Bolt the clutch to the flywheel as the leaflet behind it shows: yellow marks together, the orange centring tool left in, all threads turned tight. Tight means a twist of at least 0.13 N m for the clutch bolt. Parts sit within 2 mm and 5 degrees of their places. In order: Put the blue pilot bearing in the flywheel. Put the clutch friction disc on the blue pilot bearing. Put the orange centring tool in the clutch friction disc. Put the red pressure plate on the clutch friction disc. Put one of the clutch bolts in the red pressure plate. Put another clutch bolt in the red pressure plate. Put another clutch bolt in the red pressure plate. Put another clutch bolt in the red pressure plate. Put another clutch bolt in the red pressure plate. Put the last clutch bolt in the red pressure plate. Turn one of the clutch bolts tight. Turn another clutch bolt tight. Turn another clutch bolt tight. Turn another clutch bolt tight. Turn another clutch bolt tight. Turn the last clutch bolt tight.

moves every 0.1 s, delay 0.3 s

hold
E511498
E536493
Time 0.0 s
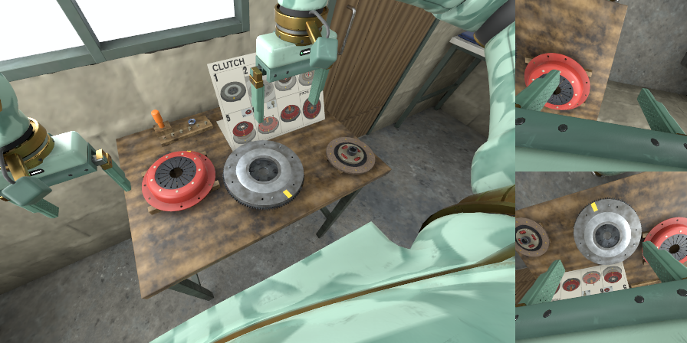C554 R514563332499600500410499457110e584522329 L422583295500600500410500456110e374533242 E474555

E567488
E589484
E591483
E570487
hold
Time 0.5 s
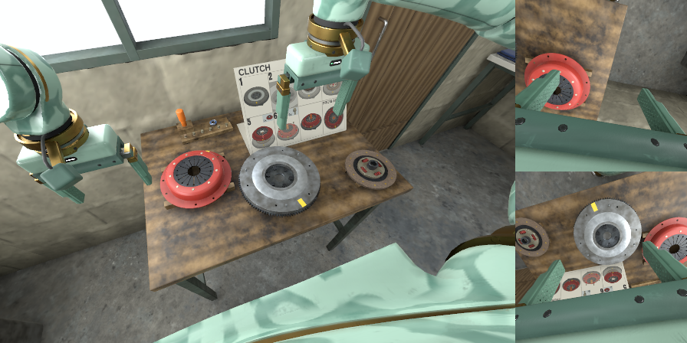C552 R534563326499600500403499477110e603523309 L437584309500600500403500476110e379534267 E486553

hold
hold
hold
hold
hold
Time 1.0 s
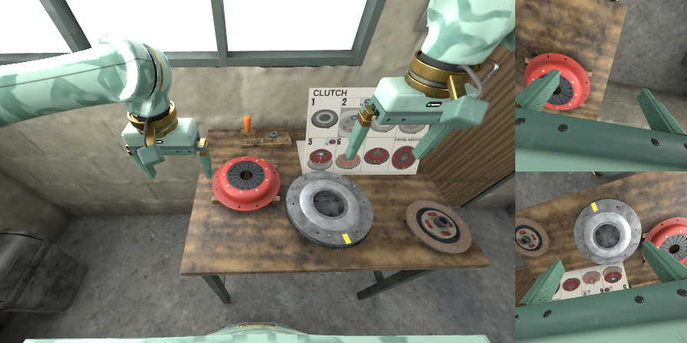C550 R556564314499600500400499501110e618523280 L458585321500600500400500500110e391535294 E500550

hold
R500502500 L500502500e499498500
R500509500e501506501 L500509500e499496501
R500518500e501513501 L499518500e499499502
R500525500e502520502 L499525500e499505503
R500529501e502524504 L500529500e499511504
R500529500e502525504 L500529500e499513504
R500524499e502522504 L499524500e499513504
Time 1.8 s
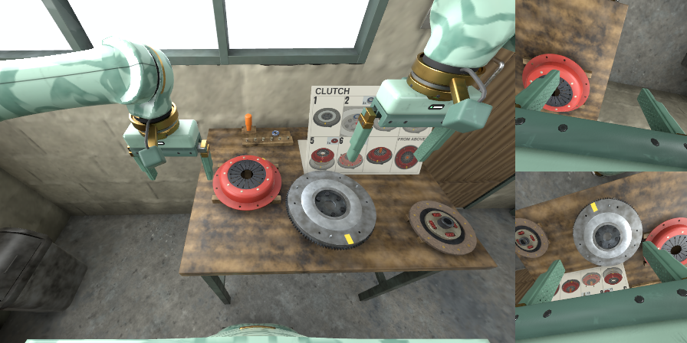C550 R556565312500600500400500501110e619522279 L458585319500600500400500500110e391529293 E500550

R500521499e502522504 L499521499e499512504
R500518499e502521504 L500518499e500510504
R500512499e501516503 L500511499e501506503
R500503498 Le501500501
hold
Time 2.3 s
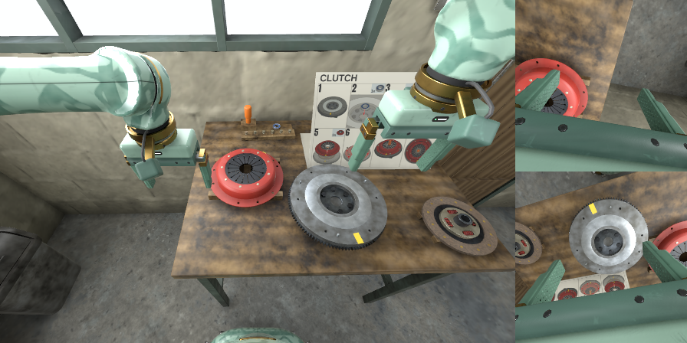C550 R556566308499600500400499501110e620523277 L458586315500600500400500500110e390524291 E500550

hold
R500501500
hold
B501500499
B503498493
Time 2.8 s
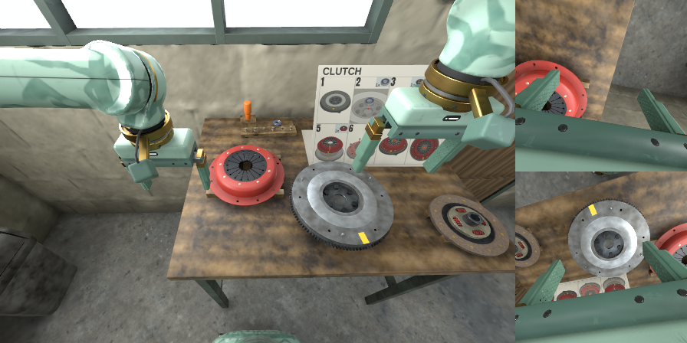C550 R556564306499600500400499501110e620521276 L458584313500600500400500500110e390521290 E500550

B507495483
B511492472
B515490462
B519487454
B522485448
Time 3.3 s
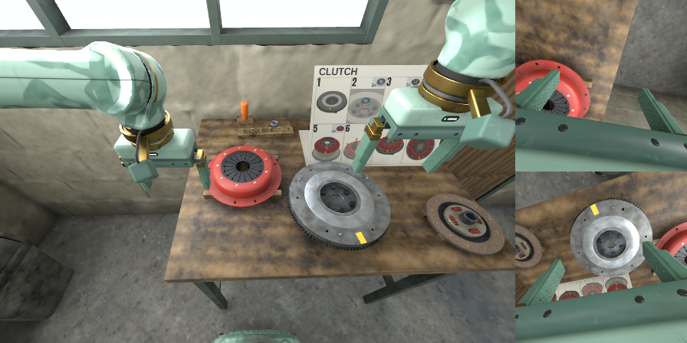C550 R556564307500600500400500501110e622521275 L458584313500600500400500500110e392521292 E500550

B524483442
B525482439
B525482438
B525482438
B524483440
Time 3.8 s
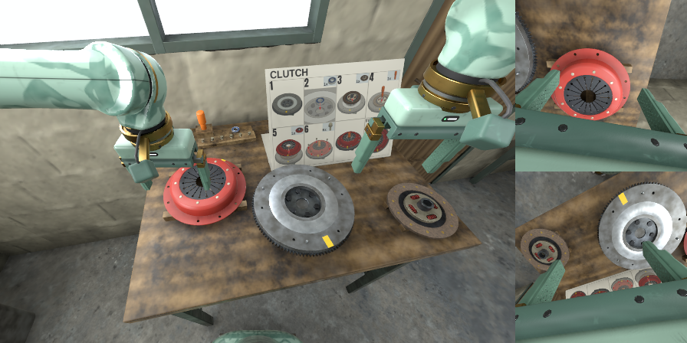C550 R556564306500600500400500501110e622521274 L458585313500600500400500500110e393521293 E500550

B522484444
B520486451
B517489459
B513491469
B509494479
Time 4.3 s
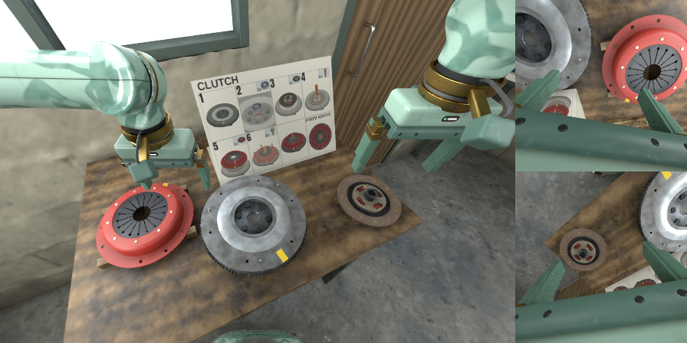C550 R556564306499600500400499501110e622521274 L458585313500600500400500500110e392521292 E500550

B505497489
hold
hold
hold
hold
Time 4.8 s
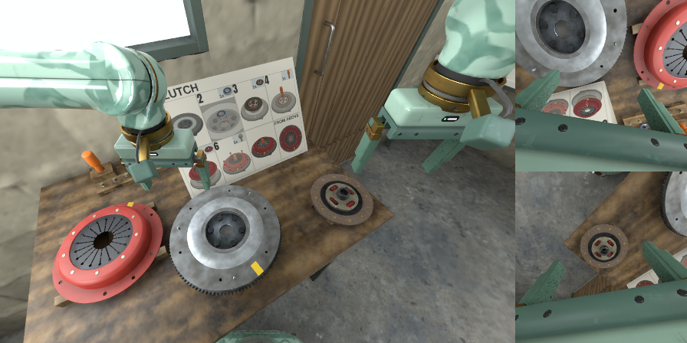C550 R556564306499600500400499501110e620521276 L458585313500600500400500500110e390521290 E500550

R501516508500505500460 L487505507501498500460
R501533516500510500460 L472512515502497500460
R501548524500514500460 L459518523503495500460
R501555528500516500480 L453521526504495500476
R502560530500518500500 L450522529505494500500
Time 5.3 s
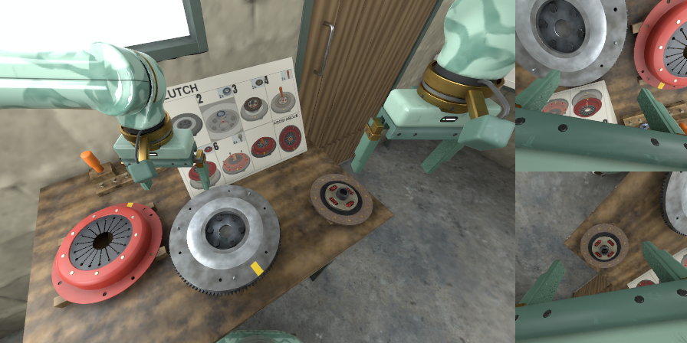C550 R556568309499600500400499506080e619525277 L454586315500600501400500499080e386523288 E500550

R502559529501518500500 L450522531505494501500
R502554527501516499500 L452523535505493501500
R502547523501514500500 L456523540505493501500
R501538516501510500500 L460523545506494501500
R501528508501507500500 L465522549506494501500
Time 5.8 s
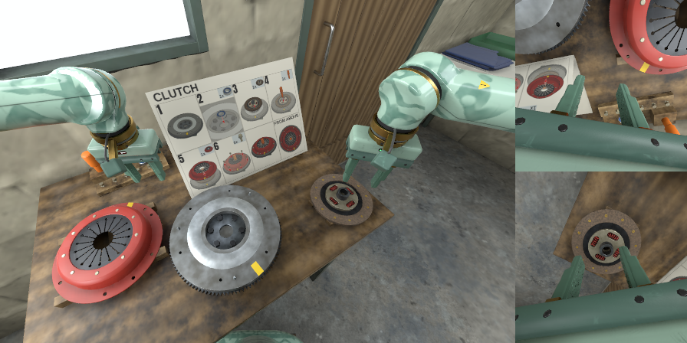C550 R557597323500600499406500535050e616539283 L430597330499600508401500489046e377533278 E500550

R501515503 L469522551506494501500
L474521552505494501500
L479519548505494501500
L483516541505495501500
L489515528504497501500
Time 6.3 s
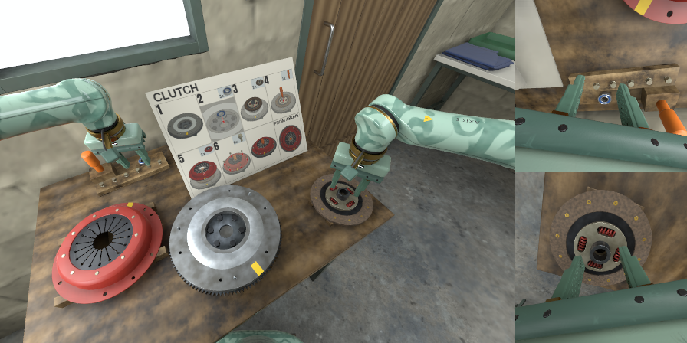C550 R558611329500600500412500547050e613545285 L410609353497599515403500477046e382541284 E500550

L494515516503498501500
L498510507
hold
hold
hold
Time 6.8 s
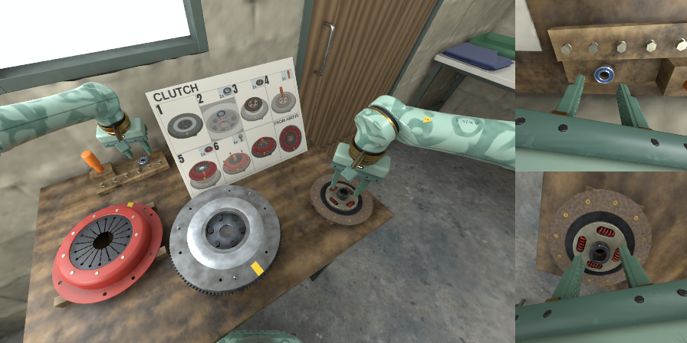C550 R558611329500600500412500547050e613545285 L403618369494598519404500471046e390546291 E500550

hold
hold
L501499500
hold
L501499500
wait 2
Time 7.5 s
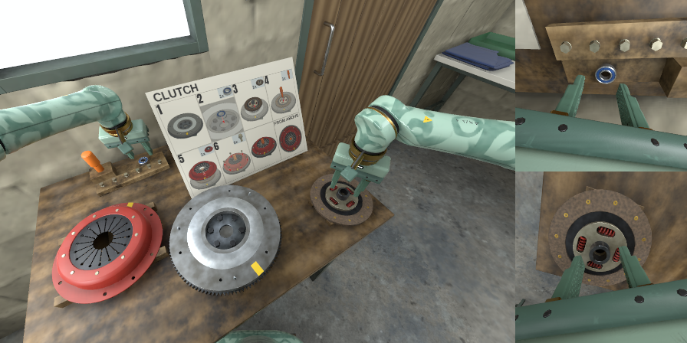C550 R558611329500600500412500547050e613545285 L404619369494598520404500471046e390546291 E500550

hold
L498506498
L496513496501500500500
L496516497
L498513498
L500508499e502500502
Le501498502
hold
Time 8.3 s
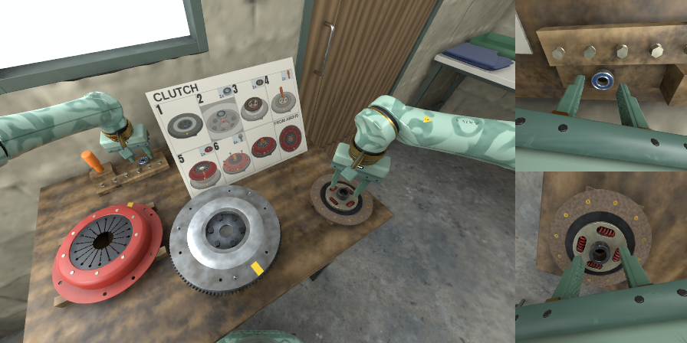C550 R558611329500600500412500547050e613545285 L403624368494598520404500471046e390549290 E500550

hold
L500499499500500500480
hold
hold
hold
hold
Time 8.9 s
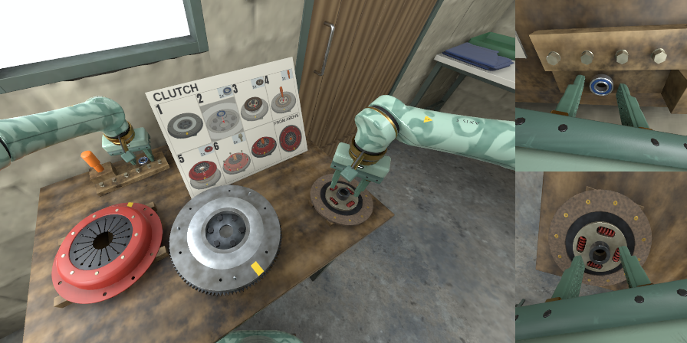C550 R558611329500600500412500547050e613545285 L403625368494598520404500471046e390548290 E500550

hold
L500497500
L501482498
L503464494500499500500
L507449484500497500500
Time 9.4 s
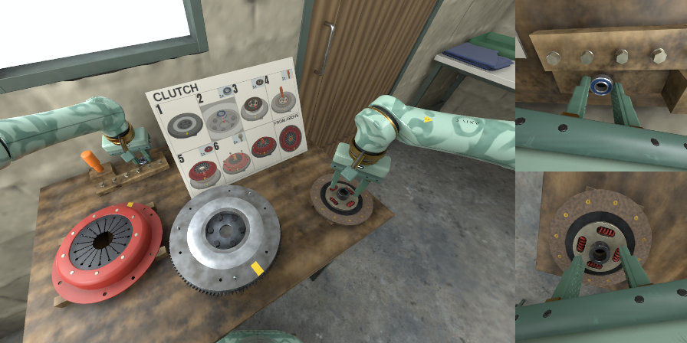C550 R558611329500600500412500547050e613545285 L403625368494598520404500471031e390548290 E500550

L512447472499496500500
L519462456499496500500
L525481443499496500500
L532494438499496500500
L538499440498497499500e489491485
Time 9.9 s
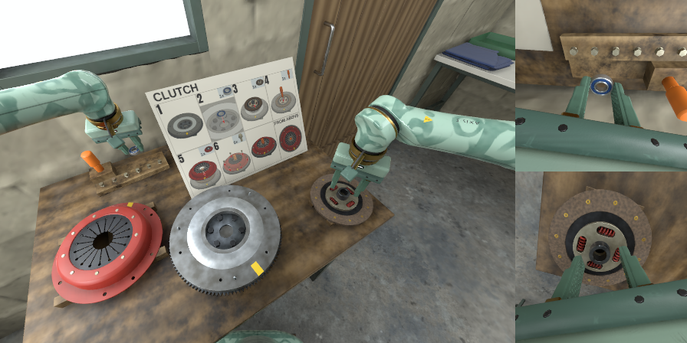C550 R558611329500600500412500547050e613545285 L408604357493598521406500466031e380537283 E500550

L545500447498497499500
L552500452498496500500
L558501459499496500500
L560501464499496500500
L562500466499497500500
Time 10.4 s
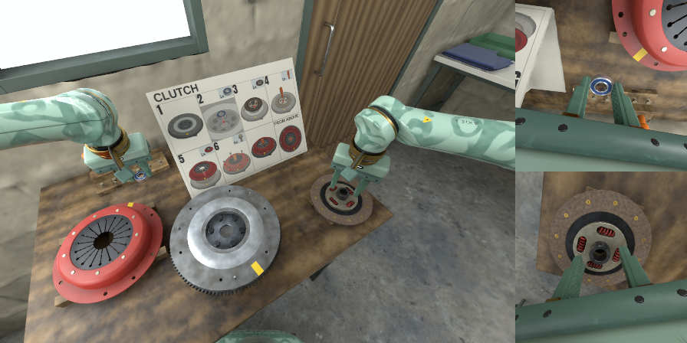C550 R558612329500600500412500547050e613545285 L431602328491598520408500460031e376534278 E500550

L561500466499497500500
L562500466499496500500
L560500468500496500500
L554503471500497500500
L545507475500498499500
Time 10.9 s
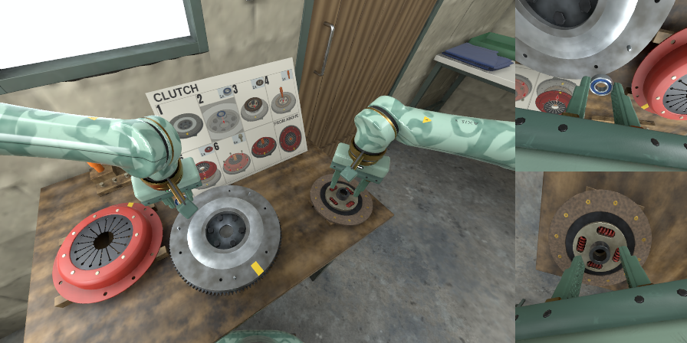C550 R558612329500600500412500547050e613545285 L460603312490598519411500454031e397529296 E500550

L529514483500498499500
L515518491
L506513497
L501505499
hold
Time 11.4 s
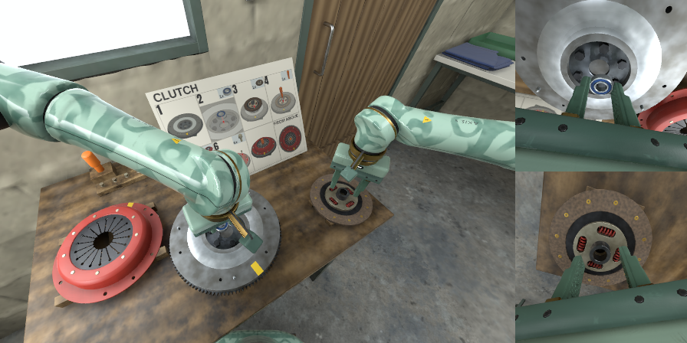C550 R557612329500600500412500547050e613545285 L480608302489598519413500451031e420530306 E500550

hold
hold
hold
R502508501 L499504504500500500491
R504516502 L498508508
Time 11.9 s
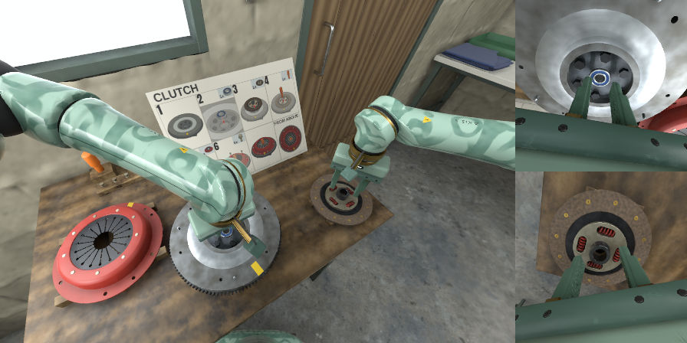C550 R558612329500600500412500547050e613545285 L480609302489598519413500451026e420531306 E500550

R503518502 L498510507
R501514500 L499509503
R500508499 L500507500
L500504499
L500504499
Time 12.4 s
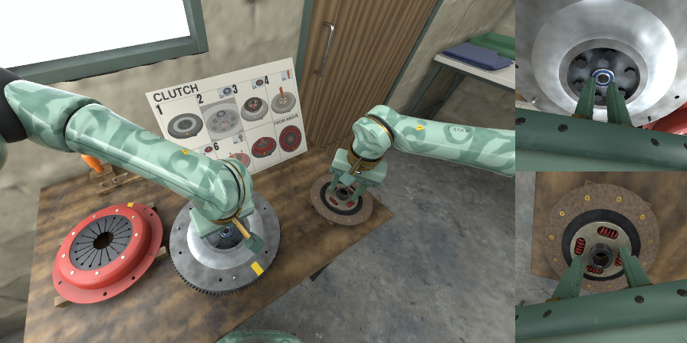C550 R559618330500600500412500547050e613548285 L479613304489598519413500451017e419534306 E500550

R500500500 L500503499
L500496499
L500489499
L500489500
hold
hold
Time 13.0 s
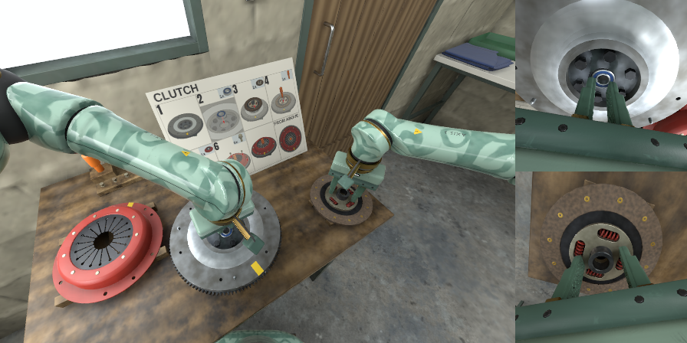C550 R559619330500600500412500547050e613549285 L479611304489598519413500451017e419532306 E500550

hold
L500499499
R500500500500500500460 L500499499500500500527
R500500500500500500460
R500500500500500500460
hold
R500497499 L499497500
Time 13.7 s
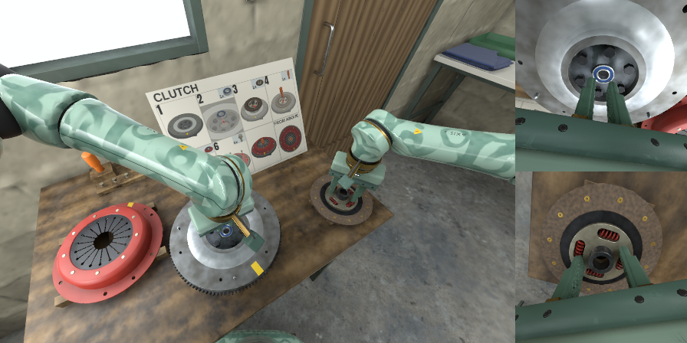C550 R559619330500600500412500547031e613549285 L479610304489598519413500451044e419531306 E500550

R497483498 L498482500500501500500
R490466496 L495465502500503500500
R476453492 L481458509501507500500
R462453486 L464462517501510500500e453486479
R447468481 L449477525500512500500
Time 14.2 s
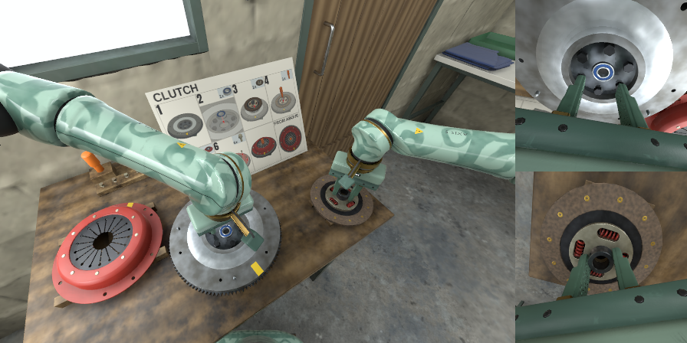C550 R558615329500600499412500547032e613546285 L479605304490598519412500452044e417525304 E500550

R437486478500499500500 L441491529500513500500
R434495476 L439499531501512501500
R434497474 L438500531501512501500
R435497475 L438500531501512501500
R435497476 L438500531502512501500
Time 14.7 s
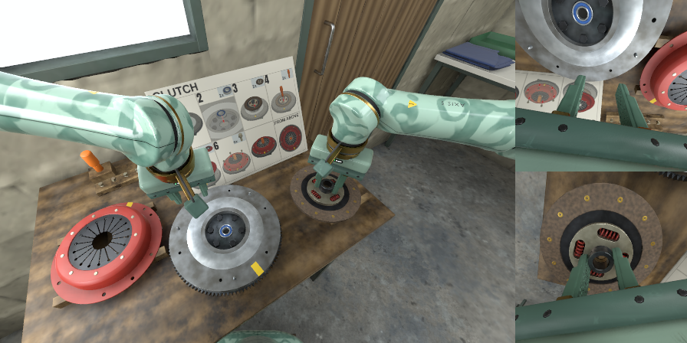C550 R534600321500600500412500547032e599542296 L457591315494598521405501470044e388526289 E500550

R435497475500499501500e440508514 L438500531502512500500
R436497475e439510509 L437500531502512500500
R441497477501499501500e443506505 L437500531502512501500
R449499480 L438500531501512501500
R463500486500499500500 L439499532501512501500
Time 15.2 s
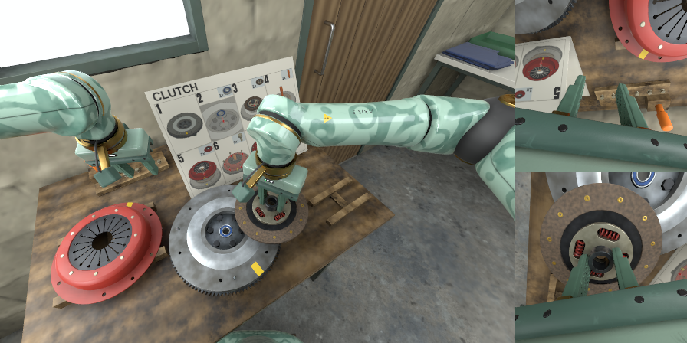C550 R501601309500600499411501546032e570546306 L425593332499597523400501491044e371533270 E500550

R475502491 L441499530502511501500
R487501495 L445499528502510501500
L453500524502509500500
L467505518501507500500
L480509511501505501500
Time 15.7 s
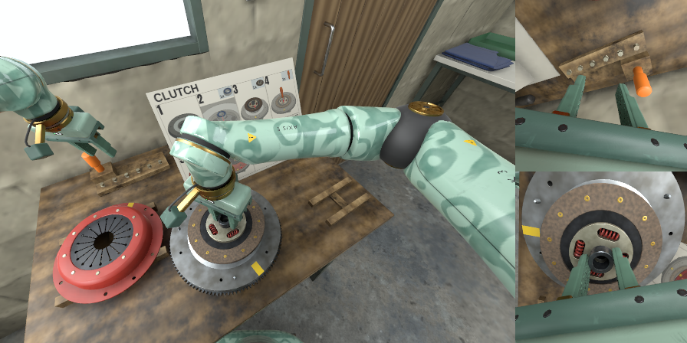C550 R480603302501600500411501545032e552547306 L393593347503597525401500512044e369536266 E500550

L492508505
hold
hold
hold
hold
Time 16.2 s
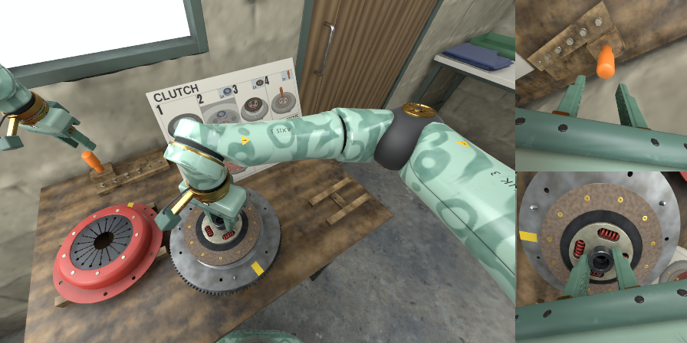C550 R480603302500600500411501545032e552548306 L380596354506597525402500521044e370538269 E500550

hold
L500499499
R501497498
hold
R500497499
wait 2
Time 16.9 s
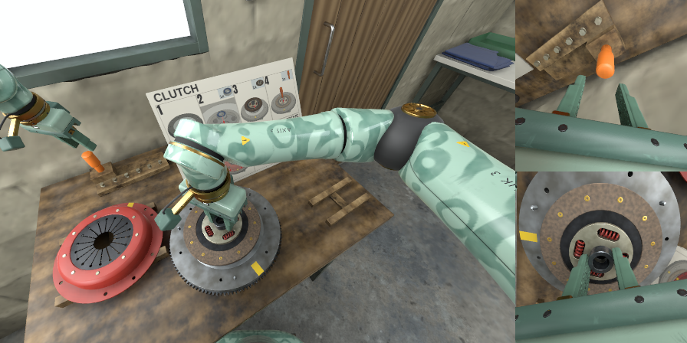C550 R480603302500600500411501545032e552548306 L380596354505597525402500521044e370538269 E500550

R502504500 L498512497
R504510502 L497525495
R503511501 L497529495
R501506500 L499523498
L500513499
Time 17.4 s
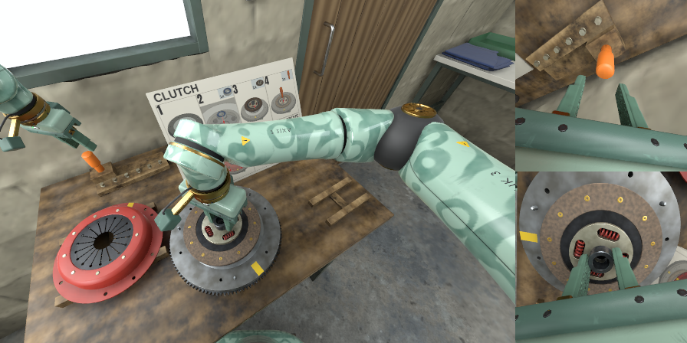C550 R480604302500600500411501545032e552549306 L379599354505597525402500521044e370540268 E500550

R501499499
hold
hold
R501501499500500500514 L501499499500500500460
L501499499500500500460
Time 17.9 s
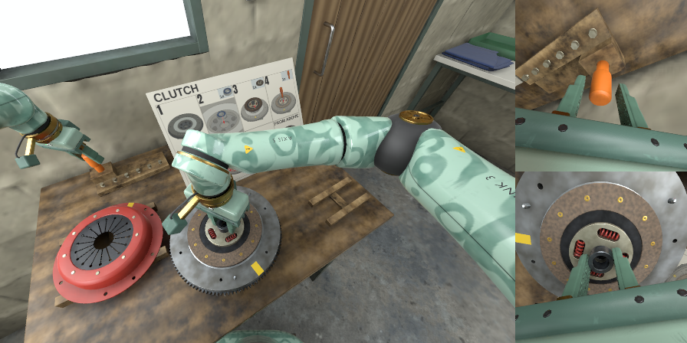C550 R481607302500600500411500545032e553550306 L379607353505597525402500521044e370542268 E500550

L500499499501500500460
L500499500501500500490
R501491500 L500490500500500500490
R503475500 L501474500500500500490
R510459501 L505456497500498500500
R520448502e518470504 L512444493500496500500e497479495
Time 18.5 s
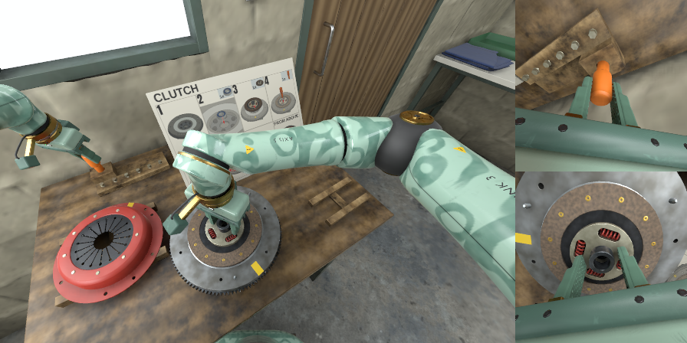C550 R481607302500600500411500545046e553550306 L379607353505596526402500521026e370542268 E500550

R533450504 L524447487499493500500
R548462506 L539461480499492500500
R559477507 L552478475499492500500
R565490508e564494488 L558490471499492499500
R567498508e565500482 L560498469499492499500
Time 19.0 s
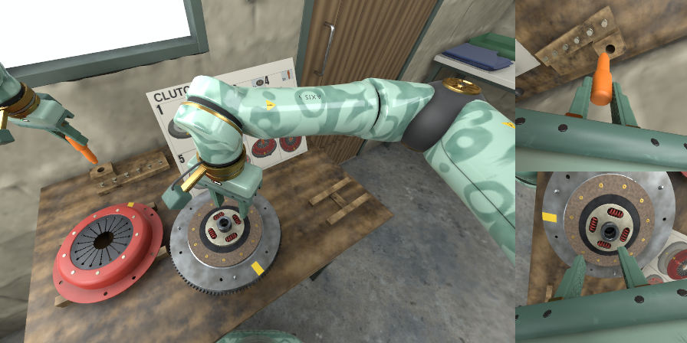C550 R491585303500600500411499545046e566536307 L386585349503596526401500514026e368534265 E500550

R568500508e564500476 L561500469499492499500
R568500508 L561501469499492500500
R568500509 L561500469499492499500
R568500508 L560500469499492499500
R567501508 L559500469499492500500
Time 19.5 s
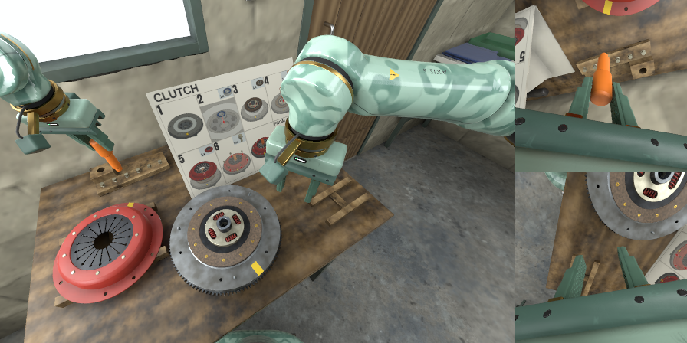C550 R524581307499600500411499545046e599534297 L415581335500596527400500499026e369531267 E500550

R564501507 L560500469499492500500e531480537
R557500507 L560500469499492500500e538477539
R548500505 L559500469499492500500e544475539
R537500504 L557500470500493500500e551474536
R525501503 L554500472500493499500
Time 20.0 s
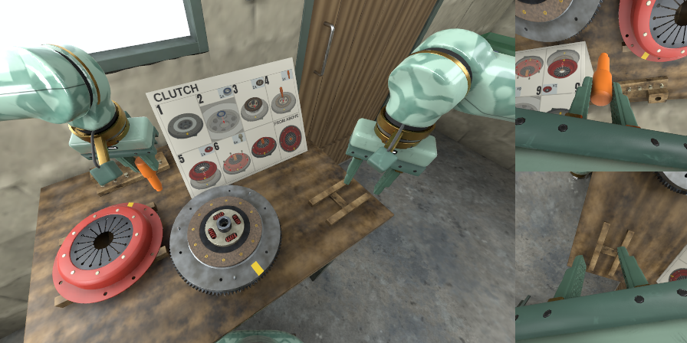C550 R557581311499600500411499545046e622532275 L446581320496596526401500485026e383522284 E500550

R512500501 L549500475499494499500
L539502480499495500500
L528505485500496500500
L517505491500497499500
L508502496
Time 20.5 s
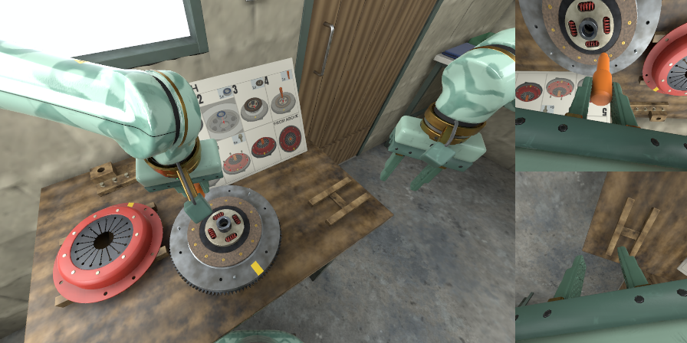C550 R571582313499600500411499545046e627532268 L473581306493597525404500473026e410510298 E500550

L502500498
hold
hold
hold
L500503501
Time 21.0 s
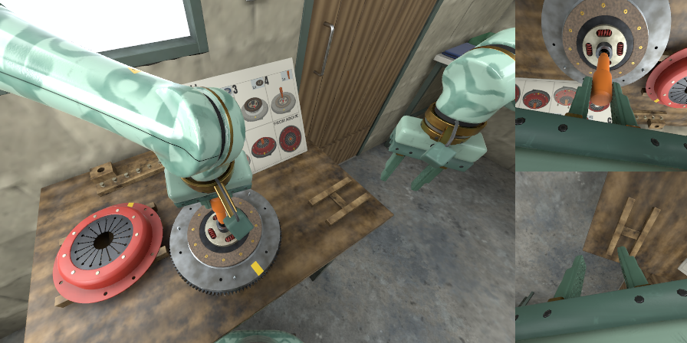C550 R571582313500600500411500545046e627532268 L480583303492597525405500469026e416510300 E500550

L501507501
L501510500
R500500500 L501512500
L500514500
L500516500e500514505
L500516499e500516505
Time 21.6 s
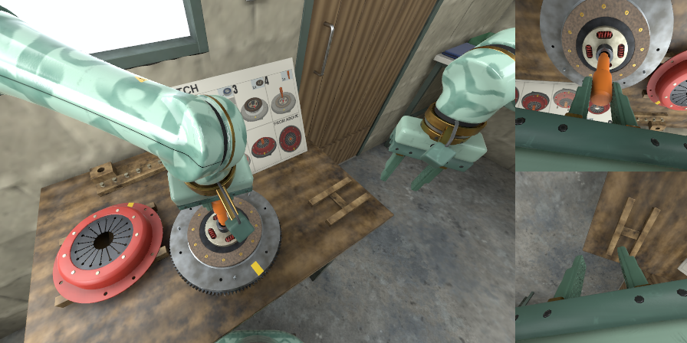C550 R571582313500600500411500545046e627532268 L480586303492597525405500469026e417512301 E500550

L500515499
L500512500
L500510499
L500507499
L500505500
